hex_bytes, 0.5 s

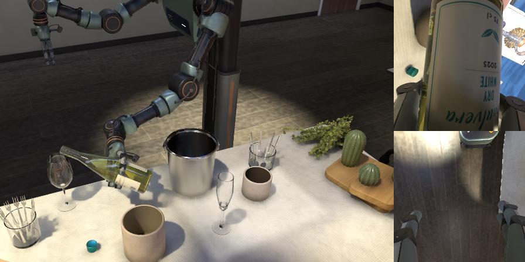R -647 673 1615, 0 100 0, 47 0 -88, 126, tips 0 -75 146, 12 74 147, -12 74 147. L -226 798 936, 22 12 -97, 41 -91 -3, 42, tips 0 34 144, 12 -27 146, -12 -24 145. Camera 1717, 1 55 84, 100 -3 0

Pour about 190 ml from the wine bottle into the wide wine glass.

8008008008008008000008008008008008008008008008007F186F7EF7B27F88D7C7F800800800800800800800800800
